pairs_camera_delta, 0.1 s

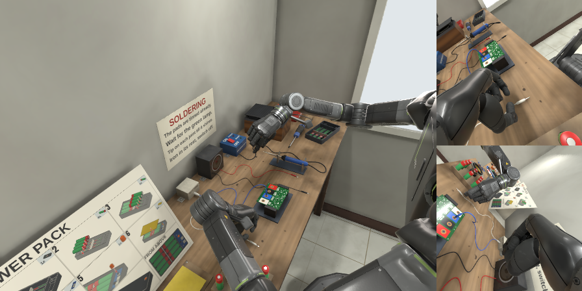R 135 17 903, -45 78 44, -55 15 -82, 0, tips 25 44 80, 17 46 124, 6 44 75, -10 40 66, -22 39 60. L 95 277 760, 23 87 44, -62 48 -62, 6, tips 17 -32 106, 18 -62 108, 7 -44 74, -10 -40 66, -21 -39 60. Base. Camera 1487, -7 -82 -56

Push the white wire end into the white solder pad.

R: position x=+0 y=+0 z=+0 rotation rx=+0.1 ry=+0.0 rz=+0.0 thumb thumb_x=+0 thumb_y=+0 thumb_z=-1 index index_x=-2 index_y=+2 index_z=+0 middle middle_x=+0 middle_y=+0 middle_z=+0 ring ring_x=+0 ring_y=-1 ring_z=+0 little little_x=+0 little_y=+0 little_z=+0 | L: position x=+1 y=+2 z=+1 rotation rx=-0.1 ry=+0.1 rz=-0.1 grip=+1 thumb thumb_x=+0 thumb_y=+0 thumb_z=+0 index index_x=+0 index_y=+0 index_z=+0 middle middle_x=+0 middle_y=+0 middle_z=+0 ring ring_x=+0 ring_y=+0 ring_z=+0 little little_x=+0 little_y=+0 little_z=+0
